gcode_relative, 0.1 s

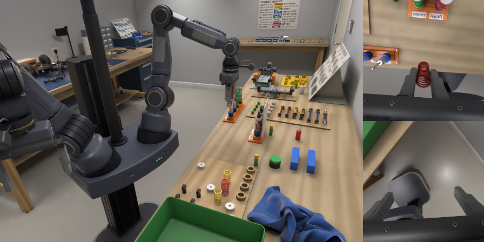R 310 -379 255, 0 1 -100, -39 -92 -1, 110. L 290 417 175, 0 -1 -100, 31 -95 1, 24. Base. Camera 854 -449 589, -64 62 -45, 72 69 -7

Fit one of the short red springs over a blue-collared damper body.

T2 G91 G1 X-10.7 Y21.8 Z-0.5 A0.0 B0.0 C0.0 S18.2
